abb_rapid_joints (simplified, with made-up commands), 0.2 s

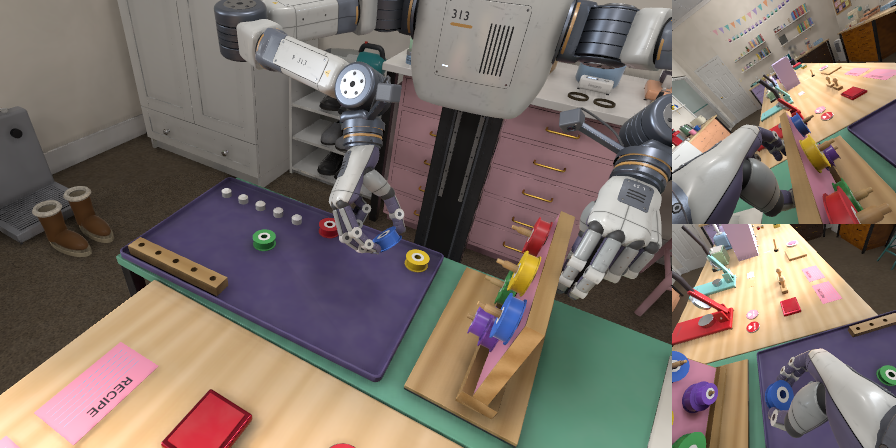R joints 85 35 -92 108 54 -62 133, 582 -12 128, 9 70 -71, 80 -48 -37, 35, tips 15 21 124, 24 71 126, 6 72 125, -10 43 56, -22 42 51. L joints 110 63 -119 119 40 -43 81, 587 237 163, 28 -16 -95, -96 4 -29, 47, tips 15 -16 124, 24 -78 126, 7 -77 125, -10 -40 66, -21 -39 59. Torso joints 643. Base. Camera 1086 122 535, -73 -31 -60, -43 90 6
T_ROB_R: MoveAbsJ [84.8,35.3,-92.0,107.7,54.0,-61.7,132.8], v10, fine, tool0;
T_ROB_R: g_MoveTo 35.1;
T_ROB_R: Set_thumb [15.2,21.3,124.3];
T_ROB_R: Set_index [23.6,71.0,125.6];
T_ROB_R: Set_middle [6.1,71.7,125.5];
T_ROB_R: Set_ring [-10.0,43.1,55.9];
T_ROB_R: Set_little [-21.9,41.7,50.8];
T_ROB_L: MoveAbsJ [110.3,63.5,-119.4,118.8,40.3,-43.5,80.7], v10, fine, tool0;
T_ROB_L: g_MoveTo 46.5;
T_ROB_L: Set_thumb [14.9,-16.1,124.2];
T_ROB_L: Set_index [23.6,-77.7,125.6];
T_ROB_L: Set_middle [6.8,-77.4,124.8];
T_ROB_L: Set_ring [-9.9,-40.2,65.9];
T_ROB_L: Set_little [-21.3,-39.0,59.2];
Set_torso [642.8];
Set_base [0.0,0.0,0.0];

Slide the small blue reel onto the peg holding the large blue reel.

T_ROB_R: MoveAbsJ [81.4,35.7,-88.7,103.8,53.9,-52.0,131.7], v150, fine, tool0;
T_ROB_R: g_MoveTo 20.1;
T_ROB_R: Set_thumb [16.3,32.6,122.0];
T_ROB_R: Set_index [22.9,65.3,124.5];
T_ROB_R: Set_middle [6.1,66.2,124.1];
T_ROB_R: Set_ring [-10.2,43.4,55.7];
T_ROB_R: Set_little [-21.6,41.7,50.8];
T_ROB_L: g_MoveTo 46.1;
T_ROB_L: Set_thumb [15.1,-15.4,124.6];
T_ROB_L: Set_index [24.6,-76.7,125.6];
T_ROB_L: Set_middle [6.9,-77.3,124.8];
T_ROB_L: Set_ring [-9.9,-39.8,66.2];
T_ROB_L: Set_little [-21.1,-39.1,58.5];
Set_base [0.0,0.2,0.0];
